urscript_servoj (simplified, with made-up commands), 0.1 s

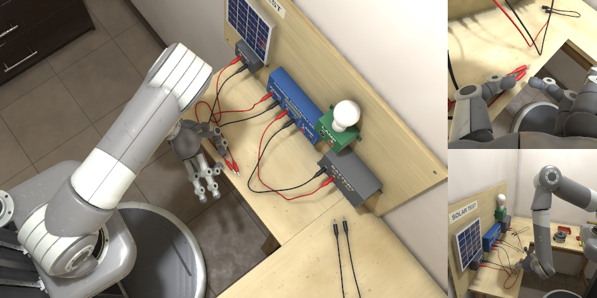R joints -15 64 25 124 107 -91 105, 471 66 36, 48 -64 -60, -68 -70 20, 22, tips 0 -24 158, 30 124 157, 0 21 160, -30 125 157. Torso joints 844. Base. Camera 272 -275 1388, 15 26 -95, 85 -52 0
servoj([-0.2606, 1.1174, 0.4379, 2.1723, 1.8658, -1.5922, 1.8257])
rq_move(218)
set_thumb([0.000, -0.024, 0.158])
set_index([0.030, 0.124, 0.157])
set_middle([0.000, 0.021, 0.160])
set_ring([-0.030, 0.125, 0.157])
set_torso([0.844])
set_base([0.000, 0.000, 0.0000])

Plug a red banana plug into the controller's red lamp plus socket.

servoj([-0.2619, 1.1234, 0.4358, 2.1704, 1.8595, -1.5901, 1.8269])
set_index([0.030, 0.124, 0.158])
set_middle([0.000, 0.022, 0.161])
set_ring([-0.030, 0.124, 0.157])
set_base([0.000, 0.000, -0.0001])
